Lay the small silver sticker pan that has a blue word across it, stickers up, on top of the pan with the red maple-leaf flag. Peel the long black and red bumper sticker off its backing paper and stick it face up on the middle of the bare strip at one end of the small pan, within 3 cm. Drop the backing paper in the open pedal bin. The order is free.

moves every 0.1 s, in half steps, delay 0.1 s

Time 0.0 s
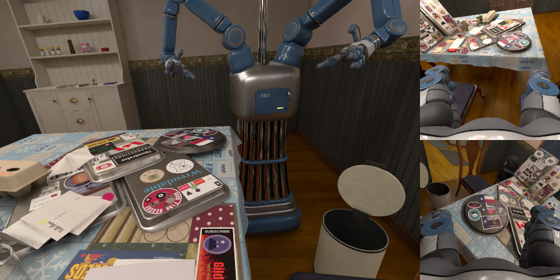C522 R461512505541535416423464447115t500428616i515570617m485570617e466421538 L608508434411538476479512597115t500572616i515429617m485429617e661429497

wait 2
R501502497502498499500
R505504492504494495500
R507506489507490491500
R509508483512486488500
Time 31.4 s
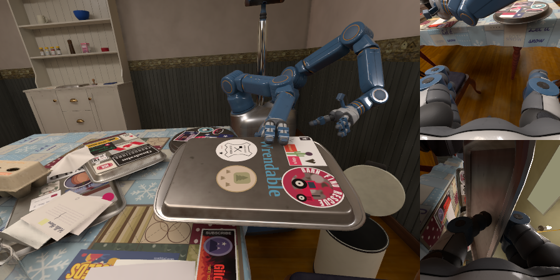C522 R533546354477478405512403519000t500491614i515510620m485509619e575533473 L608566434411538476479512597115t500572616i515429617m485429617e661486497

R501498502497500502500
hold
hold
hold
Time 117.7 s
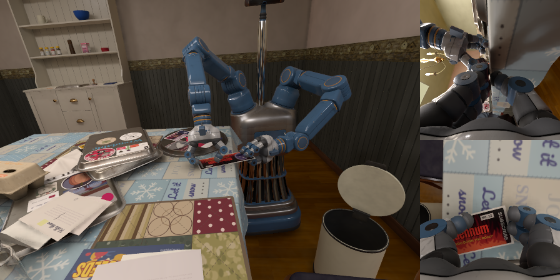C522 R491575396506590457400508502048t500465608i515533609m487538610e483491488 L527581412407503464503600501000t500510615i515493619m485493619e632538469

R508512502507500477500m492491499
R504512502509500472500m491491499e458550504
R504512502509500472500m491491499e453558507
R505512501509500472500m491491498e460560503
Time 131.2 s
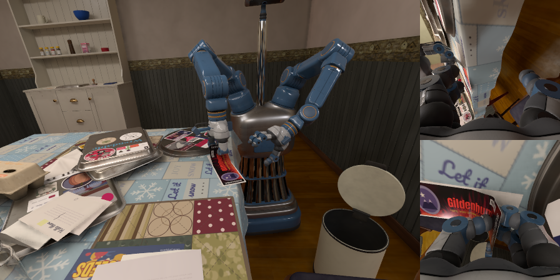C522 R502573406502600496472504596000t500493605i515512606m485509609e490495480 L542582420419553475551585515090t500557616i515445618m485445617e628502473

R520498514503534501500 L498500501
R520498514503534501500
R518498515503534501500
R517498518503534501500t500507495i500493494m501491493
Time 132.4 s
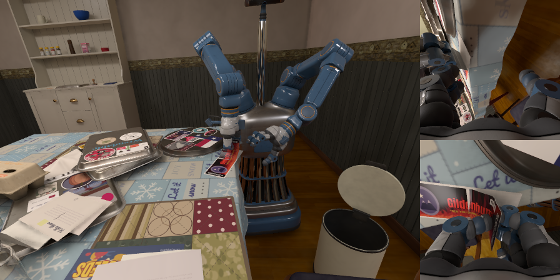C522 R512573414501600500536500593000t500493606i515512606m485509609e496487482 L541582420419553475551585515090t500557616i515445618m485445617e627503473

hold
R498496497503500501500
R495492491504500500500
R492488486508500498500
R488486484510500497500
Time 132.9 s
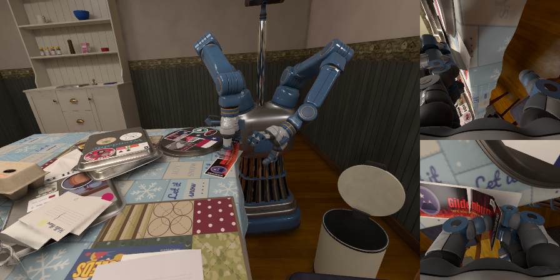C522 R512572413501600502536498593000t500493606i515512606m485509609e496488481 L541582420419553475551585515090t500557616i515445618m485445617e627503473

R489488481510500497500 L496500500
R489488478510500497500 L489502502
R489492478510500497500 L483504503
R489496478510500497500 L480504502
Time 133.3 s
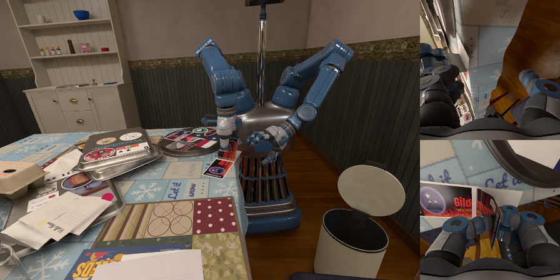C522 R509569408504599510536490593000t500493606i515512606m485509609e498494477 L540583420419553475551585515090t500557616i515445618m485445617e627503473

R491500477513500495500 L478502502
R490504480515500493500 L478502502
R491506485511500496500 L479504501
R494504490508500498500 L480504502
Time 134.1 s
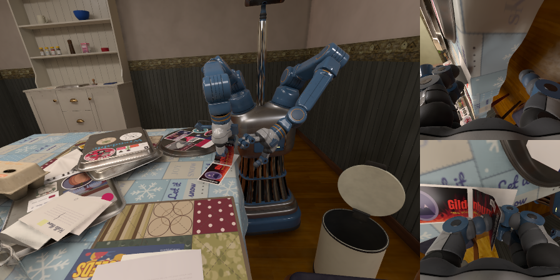C522 R506570402509597523535475591000t500493606i515512606m485509609e505511467 L532584420419553475551585515090t500557616i515445618m485445617e622506471

hold
hold
R501498506503500498500 L498500504
R505498513510500497500 L496502505501500502500
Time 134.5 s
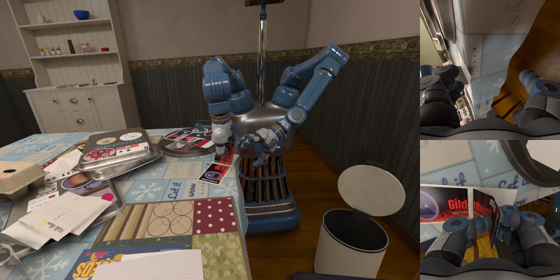C522 R506570402509597523535476591000t500493606i515512606m485509609e505511467 L531584420419553475551585515090t500557616i515445618m485445617e622507471

R509500518513500495500 L494506506
R512500523515500493500 L494506506
R511500526517500494500 L494504506
R511500526516500495500 L496504505
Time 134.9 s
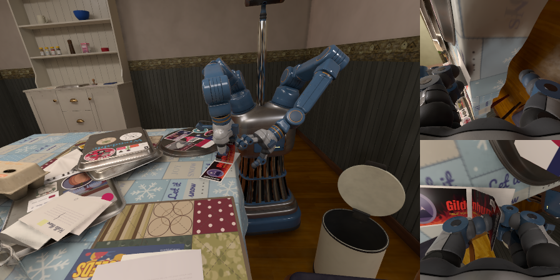C522 R508570406513594531534466588000t500493606i515512606m485509609e506513466 L530586421419553476550585516090t500557616i515445618m485445617e623508471

R510500520513500495500
R507498515510500497500 L499500503
hold
hold
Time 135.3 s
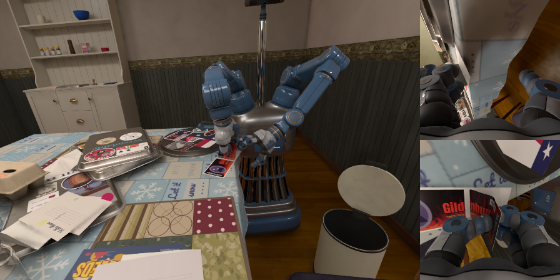C522 R510570410516590541532456584000t500493606i515512606m485509609e507516465 L530586422419553476550585516090t500557616i515445618m485445617e623509470

hold
hold
L491500501
L482500501
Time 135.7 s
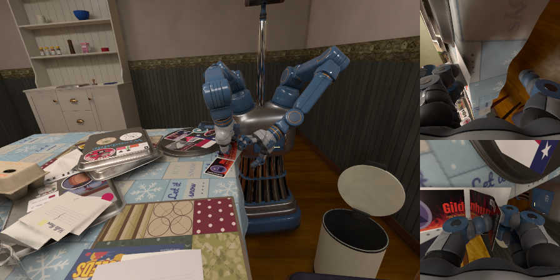C522 R510570410516590541532456584000t500493606i515512606m485509609e507516465 L530586422419553476550585516090t500557616i515445618m485445617e623509470

L473500502
L469500502
L467500503499498498500
L469502502
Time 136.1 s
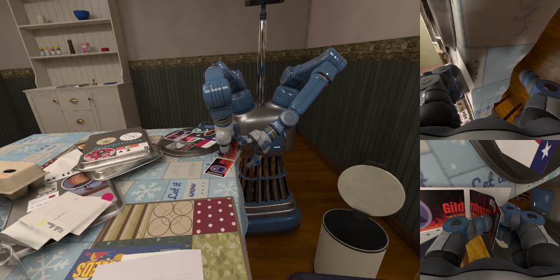C522 R510570410516590541532456584000t500493606i515512606m485509609e507516465 L524587422419553476550585516090t500557616i515445618m485445617e620511470

L479506501
L491510501e493512497
L498508501e501510497
R501500502 L500506500e502506499
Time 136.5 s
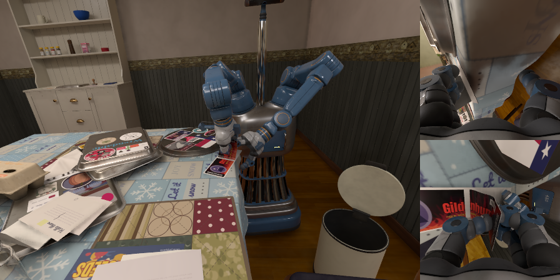C522 R510570410516590541532456584000t500493606i515512606m485509609e507516465 L519588423419553475551585516090t500557616i515445618m485445617e617514469

L500508500e502508499
L501508502e503510498
L501508502e503510498
L500506500e497504499
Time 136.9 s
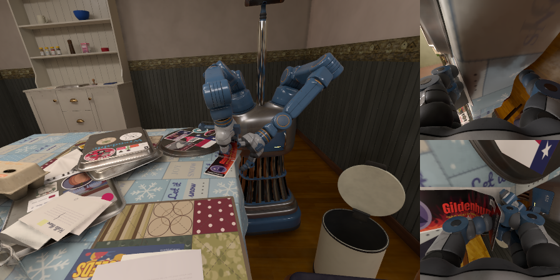C522 R510570410516590541532456584000t500493606i515512606m485509609e507516465 L519590423419553475551585516091t500557616i515443617m485444617e618516469

Rt500506495i501493493 L500504500500500500500i500502500e497502499
Li500503500m500503501e496498500
hold
Li500504501
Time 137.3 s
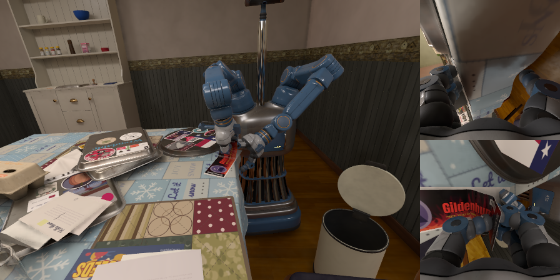C522 R510570410516590541532456584000t500493606i515512606m485509609e507516465 L519590423419552475550585516092t500557616i515442617m485442617e618516468

Lm500504501
L501506502i500505501
R500498500 L501510502m500505501
R497494495497500502500
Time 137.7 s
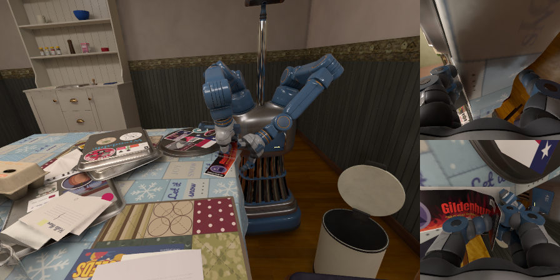C522 R510570410516590541532456584000t500493606i515512606m485509609e507516465 L519590423419552475550585515092t500557616i515442617m485443617e618517468

R494490490492500502500 Li500506501
R490486487490500503500 Lm500506501
R488482484487500505500 Li500507501
R489480481485500507500 Lm500507501
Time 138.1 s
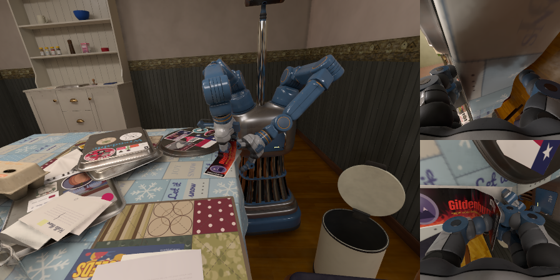C522 R509568408514592537533461586000t500493606i515512606m485509609e506514466 L519590423418552475550586515092t500557616i515442617m485442617e618517468

R488480479484500505500
R489480478484500505500 Li500508501
R489480478485502507500 Lm500508501
R490480480485500507500 Li500509501
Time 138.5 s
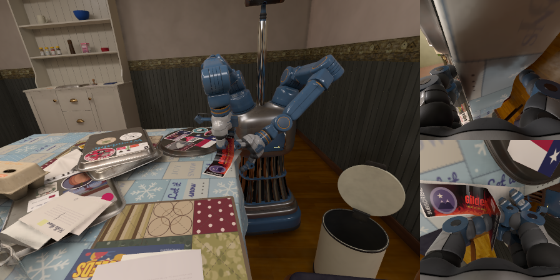C522 R507563404510596525534473590000t500493606i515512606m485509609e505509467 L519590422418552475550586515092t500557616i515442617m485442617e618517468

R490480480484500505500 Lm500509500
R490480480484500505500
R489480481484500508500 Li500509501
R491480482484500508500
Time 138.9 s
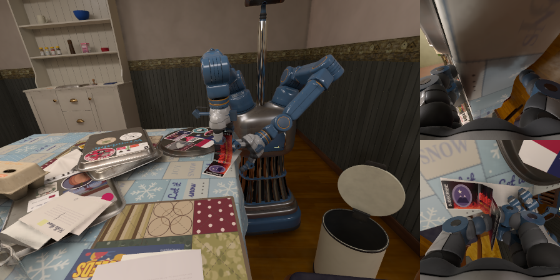C522 R505559400506599514535485592000t500493606i515512606m485509609e504504469 L519590423418552475549586515091t500557616i515443617m485443617e618517468

R492476484484500505500 Lm500509501
R492476484484500505500 Li500509501
R491476485485502507500
R492474486485502507500t500506496i500493494m500490492
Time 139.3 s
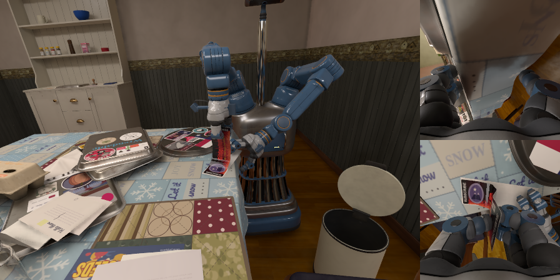C522 R503554396501600502536498593000t500493606i515512606m485509609e503498472 L519590423418552475549586515091t500557616i515444617m485444617e618517468

R493474485485500507500 Li500509501
R493474485485500507500 Lm500509501
R495476487487500505500 Li500510501
R494480490489500504500 Lm500509501
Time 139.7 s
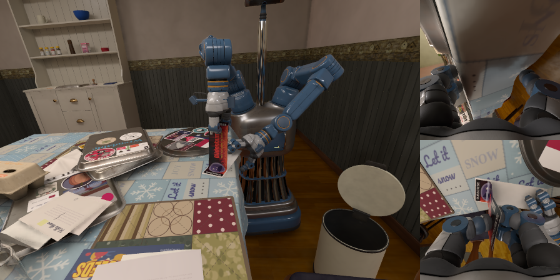C522 R501548393496599490536510593000t500493606i515512606m485509609e502493475 L519590423418552475549586515090t500557616i515444617m485444617e618517468

R496484493490500503500
R497482495492500502500
R497476495490500503500
R499464494488500503500
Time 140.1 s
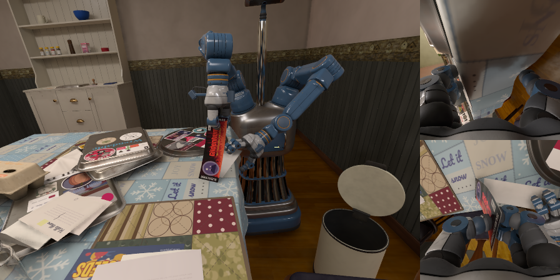C522 R500544391493598483536518592000t500493606i515512606m485509609e501490477 L519590423418552475549586515090t500557616i515444617m485444617e618517468

R499456494484500505500
R497452495484500508500
R497454495485500507500
R497464495489500504500
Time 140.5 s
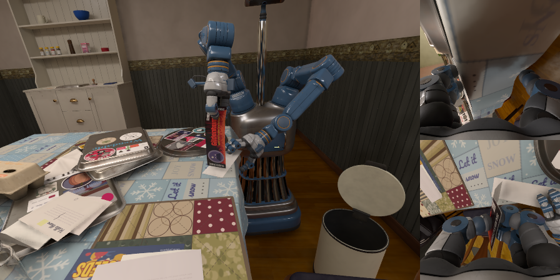C522 R500535390489595472535530589000t500493606i515512606m485509609e501483482 L519590423418552475549586515090t500557616i515444617m485444617e618517468

R498476497490500503500
R499486498
hold
hold
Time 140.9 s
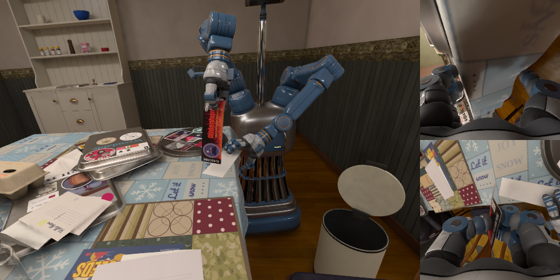C522 R499529389486593465534537586000t500493606i515512606m485509609e501480485 L519590423418552475549586515090t500557616i515444617m485445617e618517468

hold
Lm499509502
hold
R499502498
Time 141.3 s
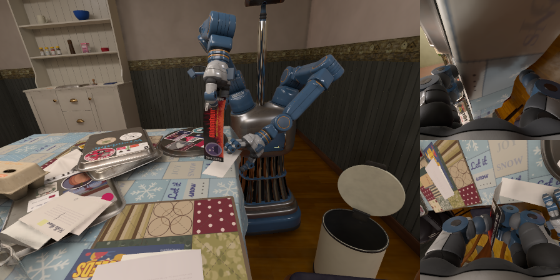C522 R500529389487593465534537586000t500493606i515512606m485509609e501480485 L519590423418552475549586515090t500557616i515444617m485445617e618517468

hold
Lm500508501
hold
Li499508500m500508500
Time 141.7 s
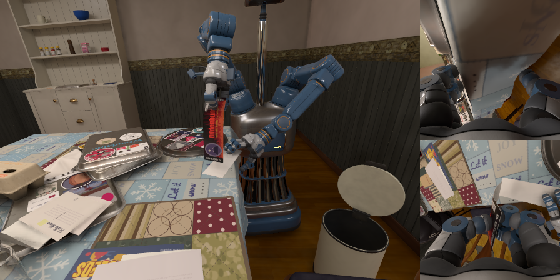C522 R499529389487593465534537586000t500493606i515512606m485509609e501480485 L519590423418551474549586515089t500557616i515445617m485445618e618517468

hold
R490496503 L501508502t500495500i500502500m500501500
R477488512498504501500 L503498501t500489500i500501500m500499500
R458478523497510502500 L503486501t500488500i500500501m500498500
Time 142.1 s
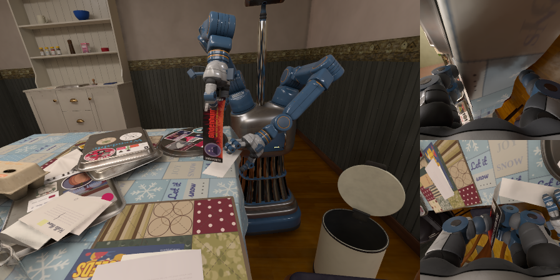C522 R499529389487593465534537587000t500493606i515512606m485509609e501480485 L519590422418552475549586515089t500556616i515445617m485445617e618517468

R441468530495514503500 L501470502t500489500i500500501
R434464535494516501500 L504464502t500488500
R430466535494518501500 L514470501t500488500i500499500
R429470533495516503500 L523480500t500488500
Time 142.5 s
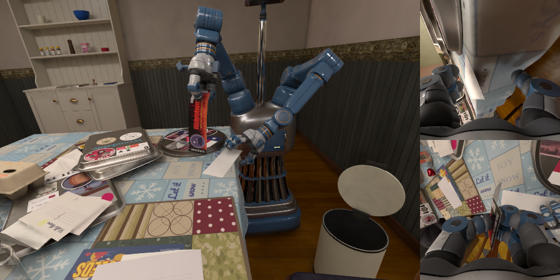C522 R487523395482591463541541581000t500493606i515512606m485509609e497475492 L520585422419553475550585516077t500543616i515444618m485443618e617510470

R427474534496512505500 L532488499t500490500
R425480534498512504500 L537492499t500497499i500504500m500505500
R423484532497512502500 L538492498t500498500i500501500m500502500
R422486530497512502500 L535496500499500503500t500496500i500506500m500507500
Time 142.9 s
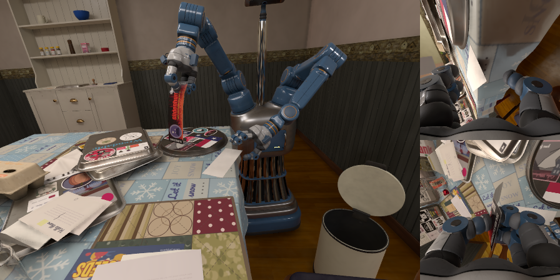C522 R471517403475589463549545575000t500493606i515512606m485509609e493471500 L527581422419553475551585516065t500531616i515444618m485444618e621506471

R423486532497512502500 L526496501499500505500i500510500m500511500
R423486532497510502500 L514498501497500511500i500511500m500512500
R422488530497510502500 L504498502494500517500i500511500m500512500e547550493
R422488530498512504500 L500500500492500521500i500511500m500512500
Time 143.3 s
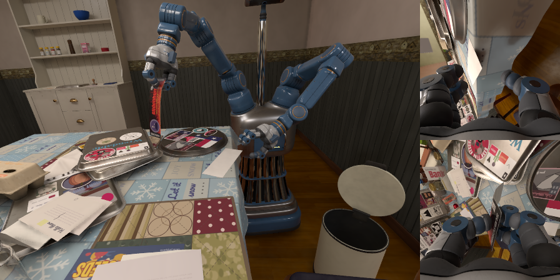C522 R453514410471588463555547569000t500493606i515512606m485509609e489470505 L532580422417549474547587515053t500528616i515453618m485453618e629508471

R422490530498512504500 L498498501493500523500i500512500m500512500
R422494530498512504500 L497498502493500523500i500512500m500512500
R420498529494512506500 L495500503493500523500i500513500m500512500
R420502529492512510500 L496500500493500523500t500494498i500504499m500504499
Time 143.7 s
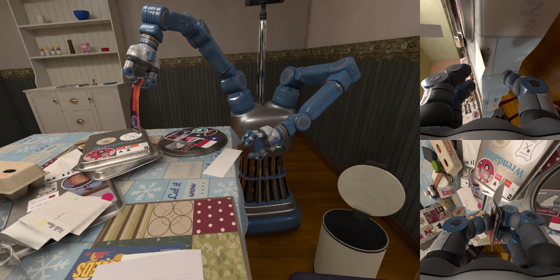C522 R436512416465587464559550563000t500493606i515512606m485509609e485471507 L532580422410533472531594510040t500527616i515465618m485466618e638522470

R422504530493514511500 L496498500492500521500t500499500i500503500m500502500
R422506530493514511500 L497500502492500521500i500503499m500502499
R421508528491514512500 L497500502493500523500t500496498i500507498m500506498
R421510528491514512500 L497500502495500519500t500502500i500503500m500502500e505548504
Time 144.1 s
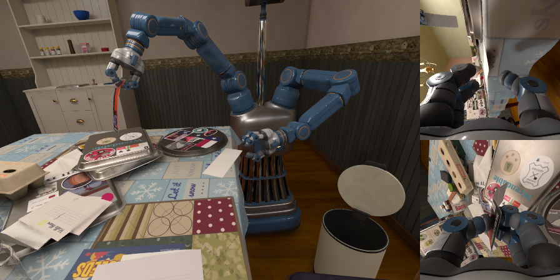C522 R418513423455582463561558554000t500493606i515512606m485509609e482472510 L531581422406515470515599504032t500525616i515471618m485471617e641534471

R421508528493514511500 L497500502497500514500i500502500m500502500
R421508528492514510500 L500500500498500508500t500503501m500500501
R421508528490512511500
R421510528491514512500 L498500501
